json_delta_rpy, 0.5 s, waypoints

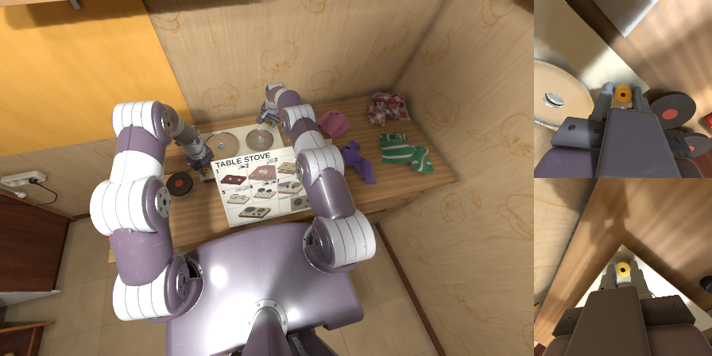R 689 -200 80, 25 -1 -97, -66 -73 -16, 27. L 501 133 72, 1 0 -100, -57 82 -1, 36. Base. Camera 8 -15 827, 46 -11 -88, -23 -97 0

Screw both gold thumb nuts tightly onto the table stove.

{"right": {"position": {"x": -0.4, "y": -0.6, "z": -0.1}, "rotation": {"roll": 2.1, "pitch": 0.1, "yaw": -6.8}, "grip": 0.17}, "left": {"position": {"x": 0.2, "y": 0.2, "z": -0.3}, "rotation": {"roll": -0.5, "pitch": 0.2, "yaw": 6.5}}, "base": {"forward": 0.0, "left": 0.1, "turn_left": 0.0}}
